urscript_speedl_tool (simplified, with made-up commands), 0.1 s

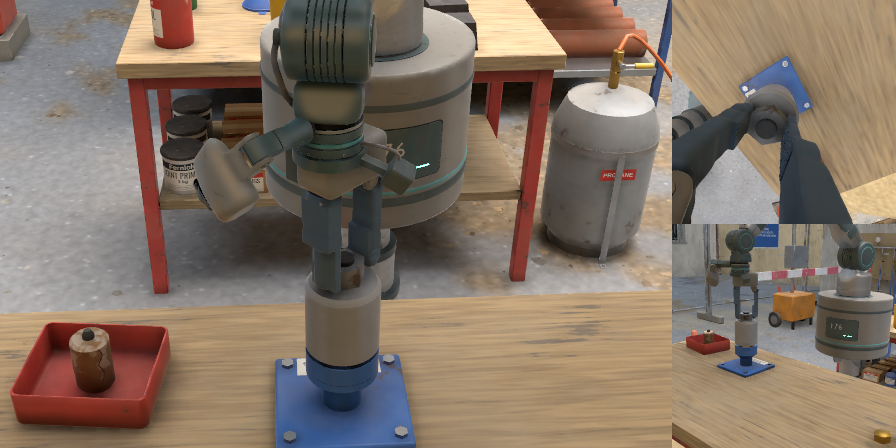R -3 527 753, 1 100 0, -68 0 -74, 39. Camera 721, 0 53 85, 100 0 0

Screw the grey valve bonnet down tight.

speedl(in_tool([-0.039, 0.001, -0.004, -0.01, 0.00, 2.00]), a=5)
rq_move(252)
